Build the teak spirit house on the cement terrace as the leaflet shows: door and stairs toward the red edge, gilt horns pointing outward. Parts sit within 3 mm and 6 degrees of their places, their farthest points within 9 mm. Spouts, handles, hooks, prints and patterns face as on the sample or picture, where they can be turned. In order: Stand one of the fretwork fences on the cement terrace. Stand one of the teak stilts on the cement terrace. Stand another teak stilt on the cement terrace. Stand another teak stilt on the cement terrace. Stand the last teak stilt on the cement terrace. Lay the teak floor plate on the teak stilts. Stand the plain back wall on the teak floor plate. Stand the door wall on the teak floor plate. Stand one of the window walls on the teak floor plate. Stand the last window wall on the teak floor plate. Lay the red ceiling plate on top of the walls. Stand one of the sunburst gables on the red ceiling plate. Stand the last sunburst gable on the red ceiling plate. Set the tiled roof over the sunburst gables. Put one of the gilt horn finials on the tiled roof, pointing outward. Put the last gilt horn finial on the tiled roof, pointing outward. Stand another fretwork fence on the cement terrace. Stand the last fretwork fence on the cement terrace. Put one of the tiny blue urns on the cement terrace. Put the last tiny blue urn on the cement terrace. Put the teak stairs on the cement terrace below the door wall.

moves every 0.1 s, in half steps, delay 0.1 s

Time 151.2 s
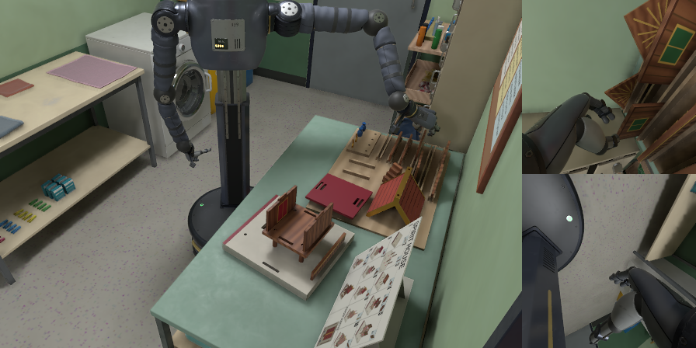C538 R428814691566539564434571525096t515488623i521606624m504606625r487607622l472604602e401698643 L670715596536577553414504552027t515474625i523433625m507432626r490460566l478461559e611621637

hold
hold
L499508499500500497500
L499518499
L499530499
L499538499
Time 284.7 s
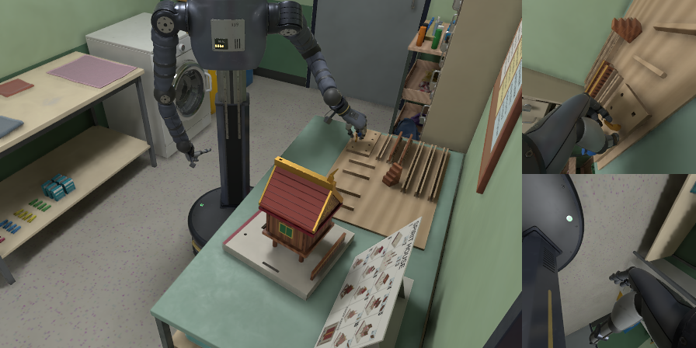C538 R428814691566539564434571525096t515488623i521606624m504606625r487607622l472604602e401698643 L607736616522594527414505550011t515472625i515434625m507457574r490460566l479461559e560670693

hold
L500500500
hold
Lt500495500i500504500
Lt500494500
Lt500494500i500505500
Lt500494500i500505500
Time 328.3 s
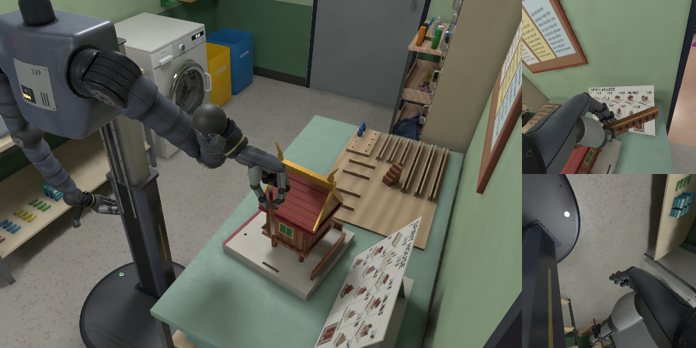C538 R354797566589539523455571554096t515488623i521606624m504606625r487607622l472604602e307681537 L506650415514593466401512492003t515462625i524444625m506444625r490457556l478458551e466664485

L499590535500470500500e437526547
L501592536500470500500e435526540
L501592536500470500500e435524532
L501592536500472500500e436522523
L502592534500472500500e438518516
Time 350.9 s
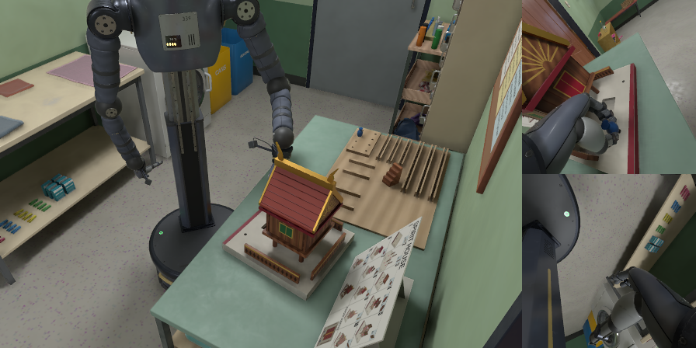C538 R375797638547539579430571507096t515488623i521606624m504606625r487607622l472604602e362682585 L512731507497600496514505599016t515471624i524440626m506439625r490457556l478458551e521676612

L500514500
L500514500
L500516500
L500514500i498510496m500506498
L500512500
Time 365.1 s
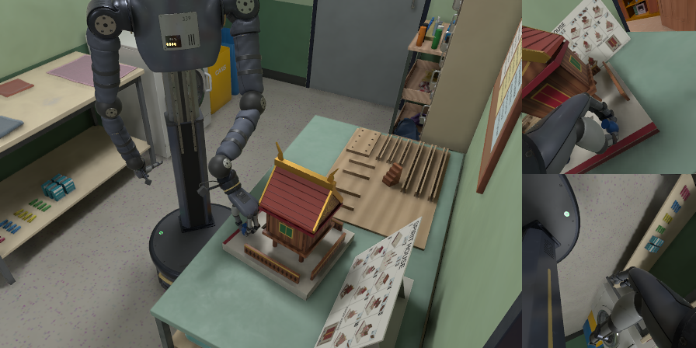C538 R375797638547539579430571507096t515488623i521606624m504606625r487607622l472604602e362682585 L489735478502600494421506562015t515470624i525440626m506439625r490457556l478458551e495672572

hold
L500510500
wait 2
L500506500t503486496i498508497m500505498
L500504500t501495499i499503499m500502499
L500502500t500501500i500499500m500499500
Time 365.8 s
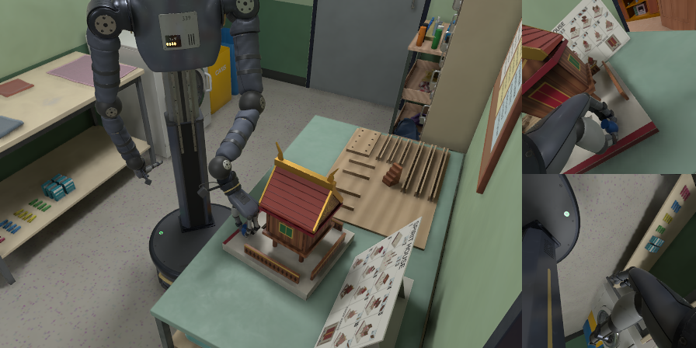C538 R375797638547539579430571507096t515488623i521606624m504606625r487607622l472604602e362682585 L489736478503600493422506562015t514470624i525440626m506439625r490457556l478458551e495672572

L500498500t500502500i500498500m500498500
L500486500t500503500i500497500m500497500
L501466502t500504500i500496500m500496500
L505440509t501511500i500485499m500488500r500502504l500501503
L513424520502500499500t501516500i499480499m500482500r500501504e533504519
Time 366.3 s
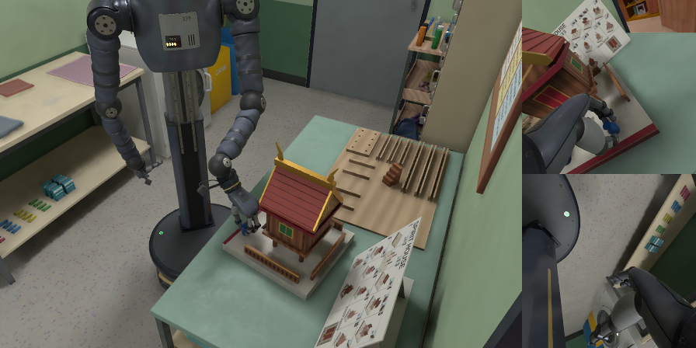C538 R375797638547539579430571507096t515488623i521606624m504606625r487607622l472604602e362682585 L489732478502600494422506562023t514474624i525437626m506436625r490457556l478458551e496673572

L532444549504502495500t501512500r500502507l501502506
L551476577509506491500i499492500l501501503
L559496591510506488500r500500504
L560498593510506488500r500500502l500500502
L560498593511506490500r500500502
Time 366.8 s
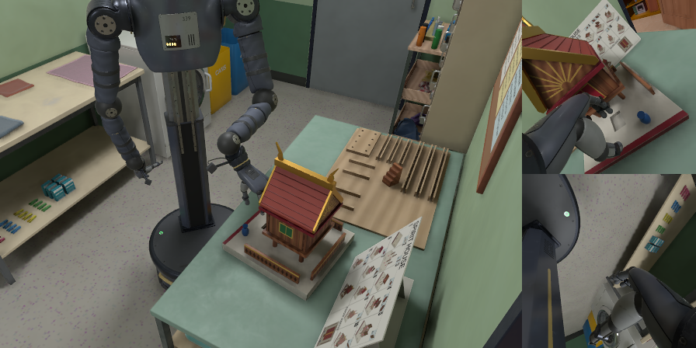C538 R375797638547539579430571507096t515488623i521606624m504606625r487607622l472604602e362682585 L499720493508600498424508565056t515489624i524417625m506418625r490459563l479460556e508676586

L559500591511506490500e562492576
L556500590510508488500r500500501l500500502e562486576
L559500591510506488500r500500501e559482578
L559500591509506491500e556474577
L561498590511506490500e556466577
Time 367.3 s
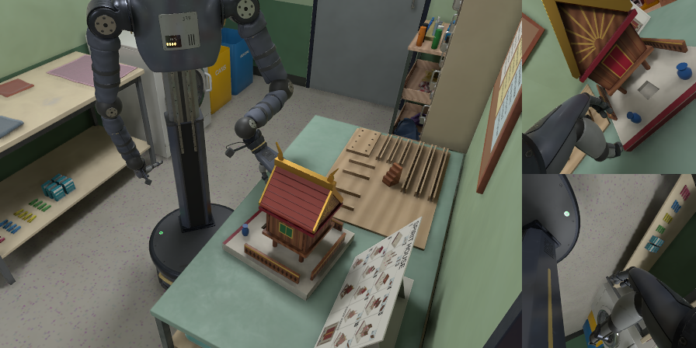C538 R375797638547539579430571507096t515488623i521606624m504606625r487607622l472604602e362682585 L516720519519598506429509570056t515489624i524417625m506418625r490459566l478461559e524674607

L565498586510506488500e556460572
L571500580510506488500e558452567
L578500572512508489500e557444558
L586500561511508487500e555438548
L594500550510506488500e553436538
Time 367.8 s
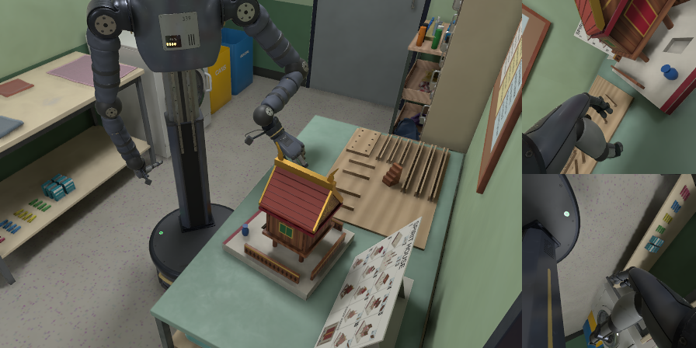C538 R375797638547539579430571507096t515488623i521606624m504606625r487607622l472604602e362682585 L533720540528595512434510575056t515489624i524417625m506418625r490459566l478461559e540661627

L598498541510506488500e548436527
L603498530511506487500
L606500517510508488500
L607500507511508490500
L608500500511506490500
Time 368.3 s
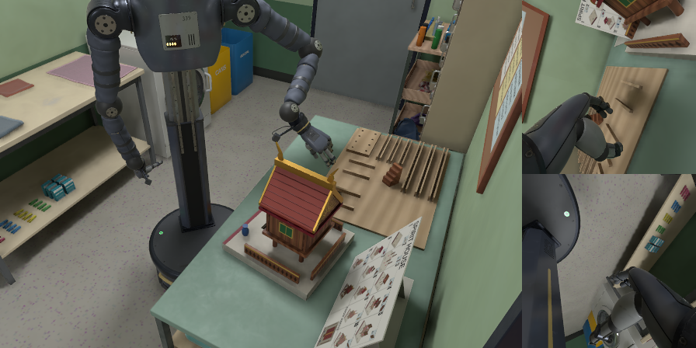C538 R375797638547539579430571507096t515488623i521606624m504606625r487607622l472604602e362681585 L560719552540590519440509580056t515489624i524417625m506418625r490459566l478461559e552645633

L610498495508506489500
L608498495508506489500
L607498494508506489500
L607500494508506489500e511490478
L608500495510506488500
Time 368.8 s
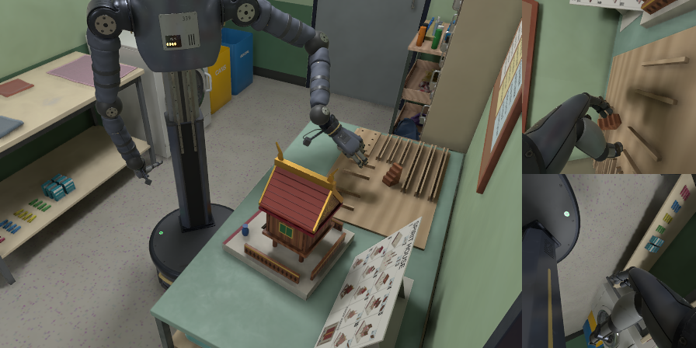C538 R375797638547539579430571507096t515488623i521606624m504606625r487607622l472604602e362681585 L594719552551583525447507585056t515489624i524417625m506418625r490459566l478461559e557639630

L606500496510506488500
L602502496508508489500
L595500496506506490500
L568500496505504493500
L541500497504504495500
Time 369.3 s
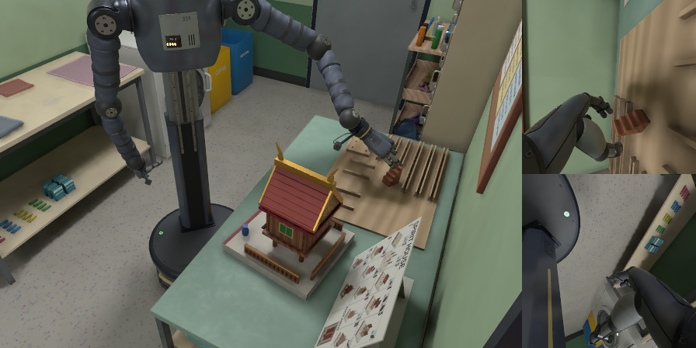C538 R375797638547539579430571507096t515488623i521606624m504606625r487607622l472604602e362682585 L623719551560575528452505588056t515489624i524417625m506418625r490459566l478461559e558640622

L518500500
hold
L498500501
hold
L500502500
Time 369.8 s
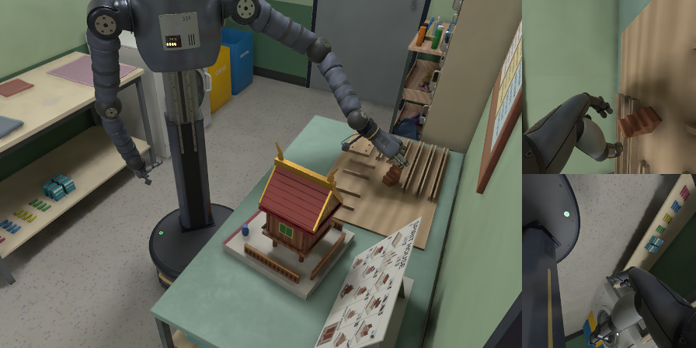C538 R375797638547539579430571507096t515488623i521606624m504606625r487607622l472604602e362682585 L629719551562573528454504589056t515489624i524417625m506418625r490459566l478461559e557641620

L502510499
L502520499499500498500
L500532500
L500542500499502498500
L500546500
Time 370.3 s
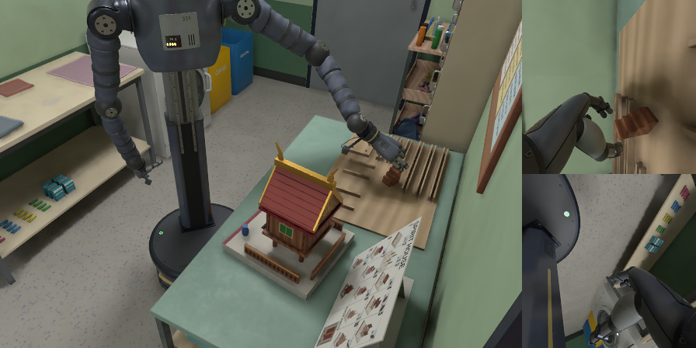C538 R375797638547539579430571507096t515488623i521606624m504606625r487607622l472604602e362682585 L629723550562573528454505589056t515489624i524417625m506418625r490459566l478461559e556645618

L499544498
L499534498
L500524500
L500514500
L500504500
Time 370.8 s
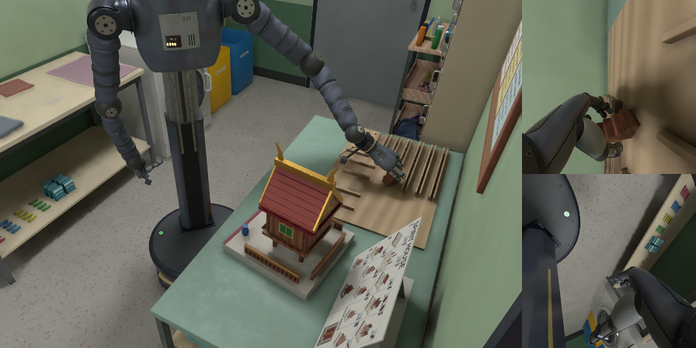C538 R375797638547539579430571507096t515488623i521606624m504606625r487607622l472604602e362682585 L629733550563573527455505589056t515489624i524417625m506418625r490459566l478461559e551652612

hold
hold
Lt500495500i500505500m500505500
hold
Lt500495500i500505500
Lt500496500i500505500m500504500
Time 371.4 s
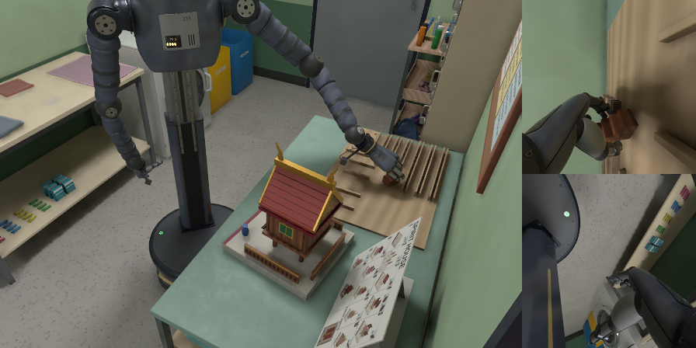C538 R375797638547539579430571507096t515488623i521606624m504606625r487607622l472604602e362682585 L629734550563573527455506589049t515486624i524421625m506421625r490459566l478461559e550652612

Lt500496500i500505500m500504500
Lt500496500i500505500m500504500
Lt500496500i500505500m500504500
Lt500496500i500505500m500504500
Lt500501500i500501500m500504500
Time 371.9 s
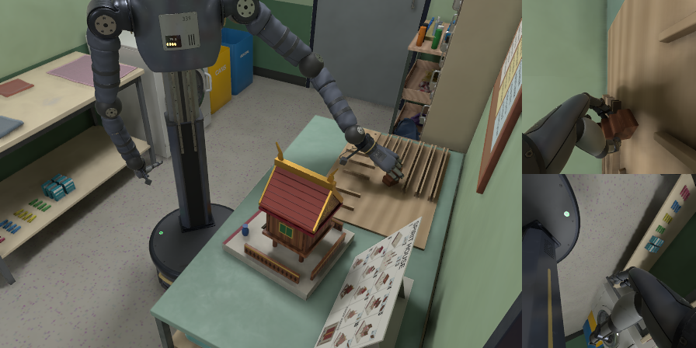C538 R375797638547539579430571507096t515488623i521606624m504606625r487607622l472604602e362682585 L629734550563573527455506589038t515480624i524428626m506427625r490459566l478461559e550652612

Lt500497500i500502500m500501500
Lt501489498i499504499m500503499r500500498l501500499
Lt501482496i499508498m500505498r500500497l501500497
Lt501482496i499508498m500507498
Lt501482496i499510498m500508498r500500497
Lr500500497l501500498
Ll501499498
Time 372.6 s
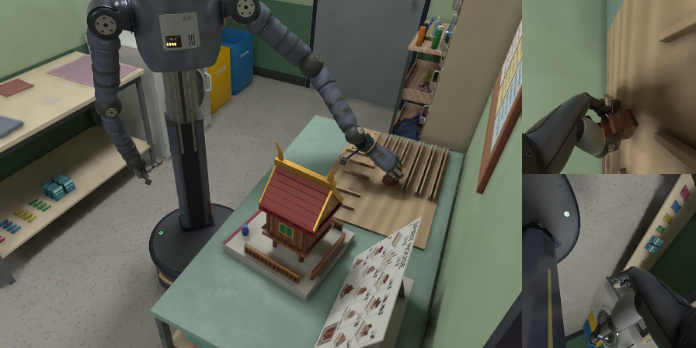C538 R375797638547539579430571507096t515488623i521606624m504606625r487607622l472604602e362682585 L629734550563573527455506589035t515479624i524429625m506429625r490460562l479461556e550652612

Lr500500497l500499498
Ll500500498
L500492500r500499497l500500498
L500478500
L489460497500502500500
L471444488500506500500r499499498l500499498
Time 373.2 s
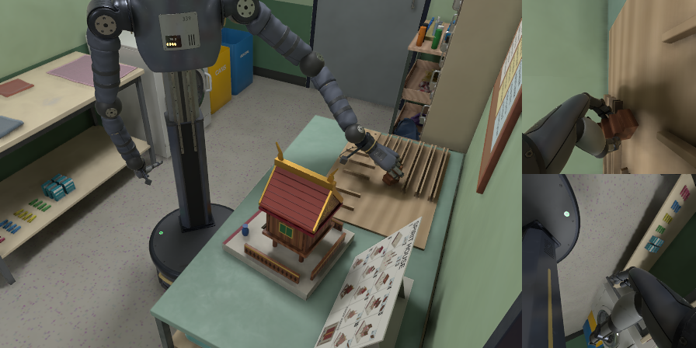C538 R375797638547539579430571507096t515488623i521606624m504606625r487607622l472604602e362682585 L629733550563572527455506589035t515479624i524429625m506429625r490459558l479460553e551651613

L445446477500512500500e526456541
L423460468500518500500
L410474461501522502500
L408476458501524502500
L408476458500522500500
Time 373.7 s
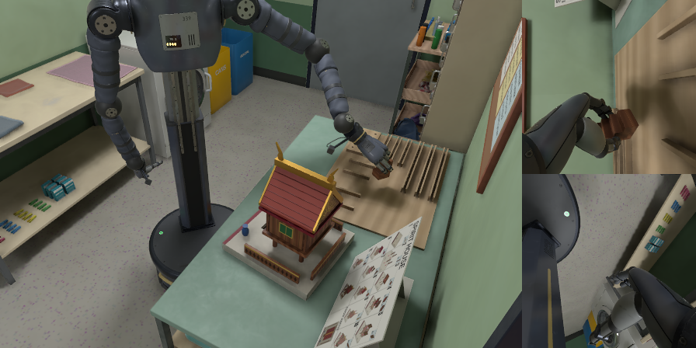C538 R375797638547539579430571507096t515488623i521606624m504606625r487607622l472604602e362682585 L613720543566573519467505594035t515479624i524429626m506429625r490458556l478459551e557642623

L407478460500522500500
L406476463500524500500
L404478467500524500500
L402484472501522502500e500498500
L399488480501522502500
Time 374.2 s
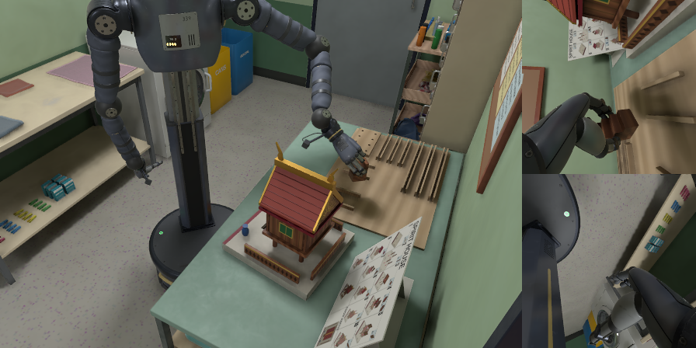C538 R375797638547539579430571507096t515488623i521606624m504606625r487607622l472604602e362682585 L587714532569572504489505599035t515479624i524429626m506429625r490458556l478459551e557641625

L400490487500524500500
L396496496500524500500
L397496497500522500500
L395500498501524502500
L398500490501524502500e490520494
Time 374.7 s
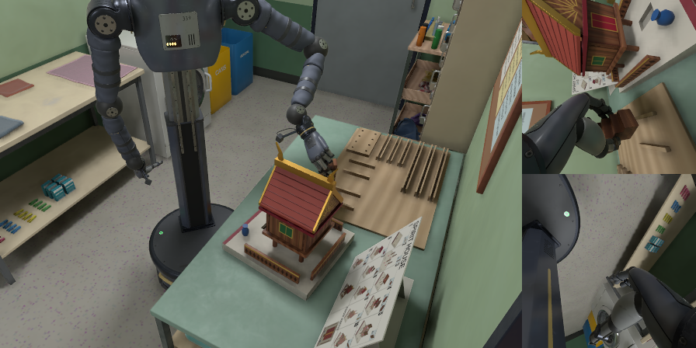C538 R375797638547539579430571507096t515488623i521606624m504606625r487607622l472604602e362681585 L559712528568573489511505599035t515479624i524429626m506429625r490458556l478459551e555643626

L399500480500524500500e485526485
L404498467498524501500e481534476
L410500457501524502500
L417500444501526502500
L424500432500526500500
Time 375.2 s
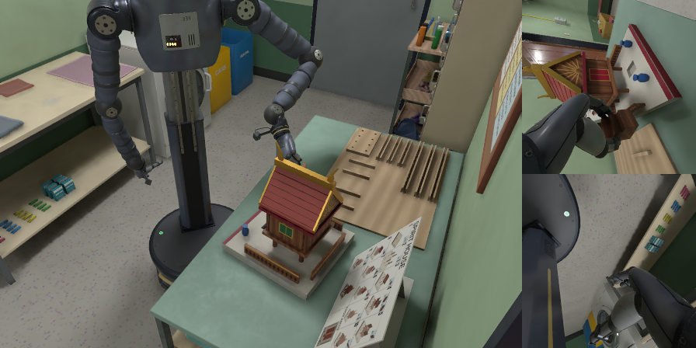C538 R375797638547539579430571507096t515488623i521606624m504606625r487607622l472604602e362682585 L534712522564573475531505595035t515479624i524429626m506429625r490458556l478459551e550652621

L432500425500522500500
L434502422501520502500
L438512424499522503500
L444526432498526501500
L464542444500526500500
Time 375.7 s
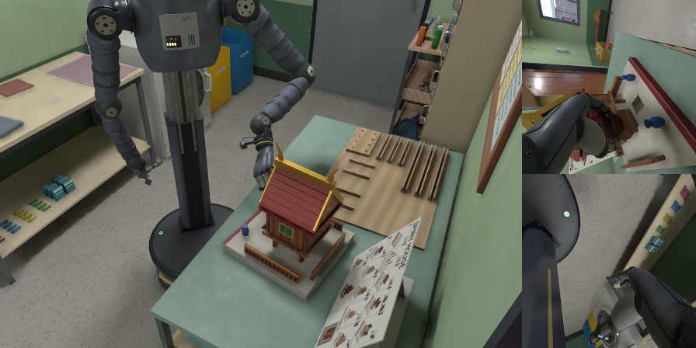C538 R375797638547539579430571507096t515488623i521606624m504606625r487607622l472604602e362682585 L512713500556573461553505585035t515479624i524429626m506429625r490458556l478459551e542661604

L493554452501520502500
L510550459501512502500
L514530466e493498470
L509512477498502501500e498496479
L504502491e500496491
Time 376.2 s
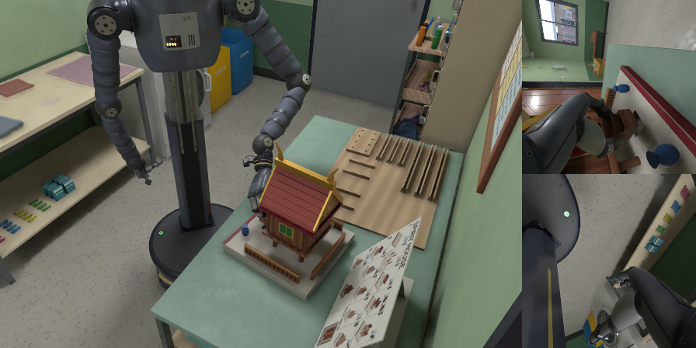C538 R375797638547539579430571507096t515488623i521606624m504606625r487607622l472604602e362682585 L509724487549574454565504576035t515479624i524429626m506429625r490458556l478459551e538662593

Le499498498
hold
hold
L500500500
L500502500
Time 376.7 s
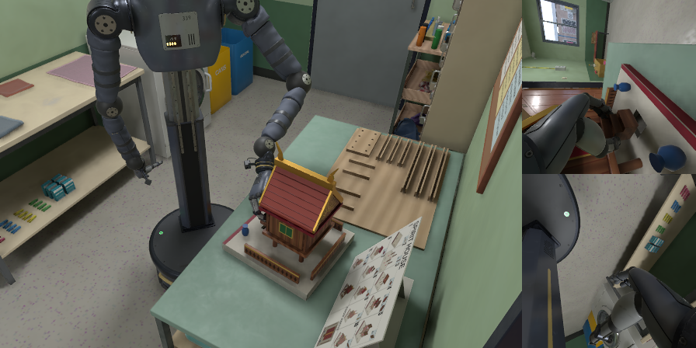C538 R375797638547539579430571507096t515488623i521606624m504606625r487607622l472604602e362681585 L510725486549573453565505576035t515479624i524429626m506429625r490458556l478459551e538662592

L500510500499498498500
L503518501
L503520501497498499500
L501520502
L499520503
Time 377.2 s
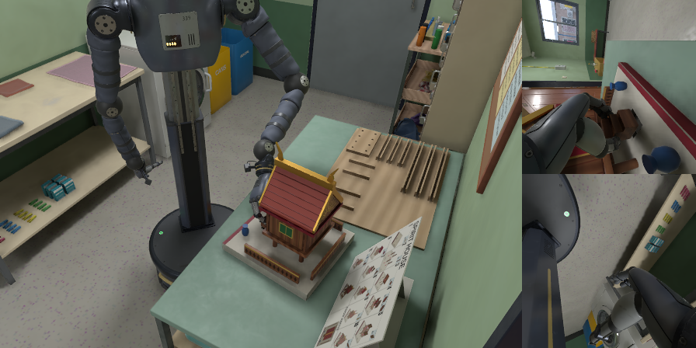C538 R375797638547539579430571507096t515488623i521606624m504606625r487607622l472604602e362681585 L510728485550573453564505576035t515479624i524429626m506429625r490458556l478459551e535664593

L500516500t502483496m500509497r500499499l500499500
L499516503
L501514502
L500508500
L499504503
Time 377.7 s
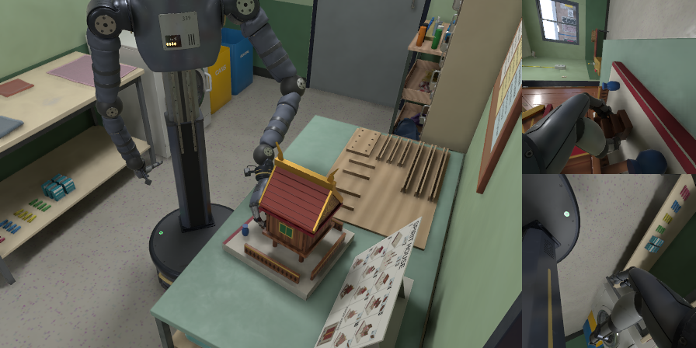C538 R375797638547539579430571507096t515488623i521606624m504606625r487607622l472604602e362681585 L510732485550572452564506576035t515479624i524429626m506429625r490457556l478458551e532666593

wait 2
Lt501491499i500505499m500504499
L500502500t501500500i500500501m500501500
Lt500502500i500498500m500499500
L500498500t500502500i500497500m500497500
L500488500t500503500i500496499m500496500
L500472500t500507500i500491500m500492500r500501502l500501501
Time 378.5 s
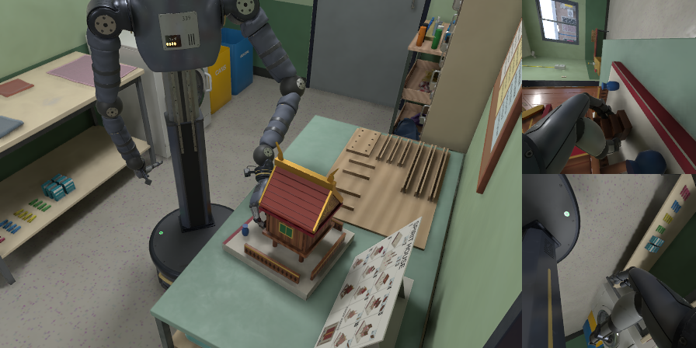C538 R375797638547539579430571507096t515488623i521606624m504606625r487607622l472604602e362681585 L510732485550572453564505577040t515481624i524427626m506427625r490457556l478458551e532666593

L500448500t500507500i500491500m500492500r500502506l501502505
L498428501i500494500r500501504l500501503
L484422513r500501503l501502506
L468432530r500501505
L453452545
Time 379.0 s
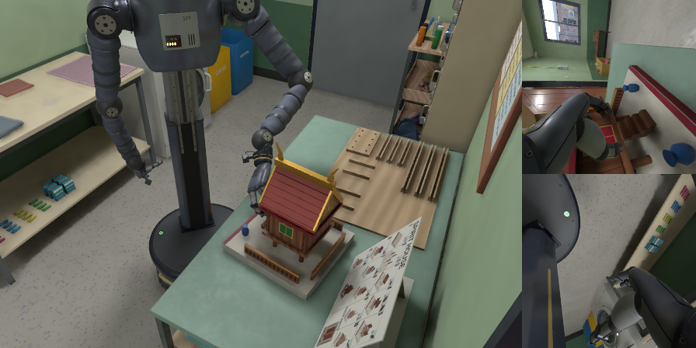C538 R375797638547539579430571507096t515488623i521606624m504606625r487607622l472604602e362681585 L509718487550572452564506576055t515488624i524418626m506418625r490459560l478460555e539661594

L449470549r500500504l500500502
L460484539
L474490523
L487496509
hold
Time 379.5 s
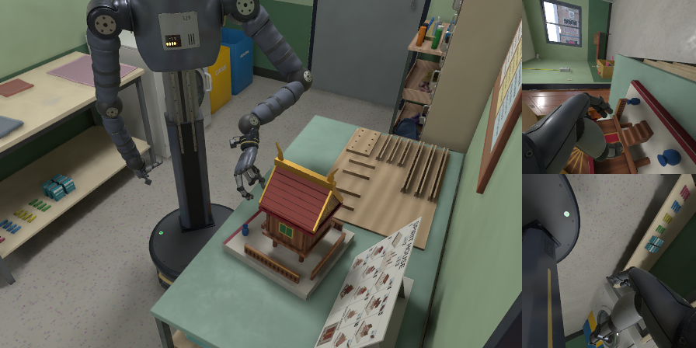C538 R375797638547539579430571507096t515488623i521606624m504606625r487607622l472604602e362681585 L498709497550572453564506576056t515489624i524418626m506418625r490460566l478461559e539662599

hold
hold
hold
hold
hold
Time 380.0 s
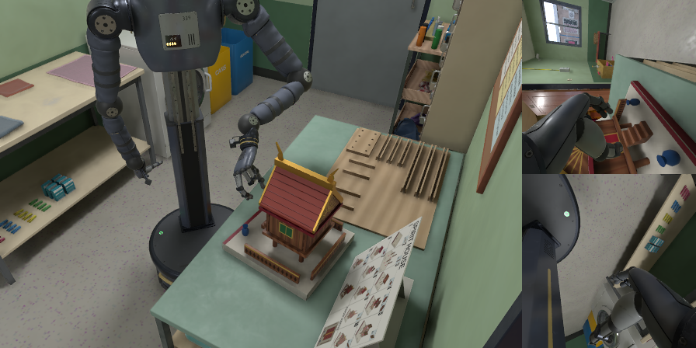C538 R375797638547539579430571507096t515488623i521606624m504606625r487607622l472604602e362681585 L497710497550572453564506576056t515489624i524418626m506418625r490460566l478461559e539662599

hold
hold
hold
hold
hold
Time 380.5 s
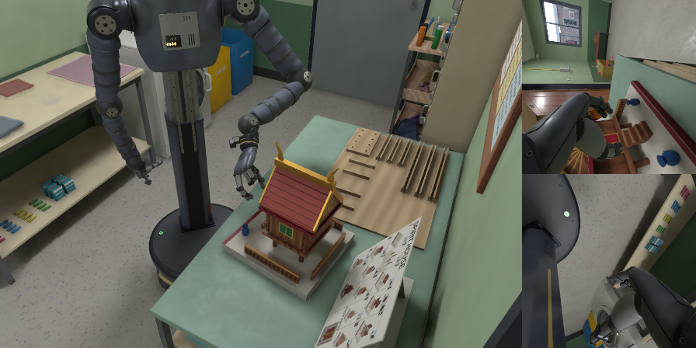C538 R375797638547539579430571507096t515488623i521606624m504606625r487607622l472604602e362681585 L497710497550572453564506576056t515489624i524418626m506418625r490460566l478461559e539662599

done
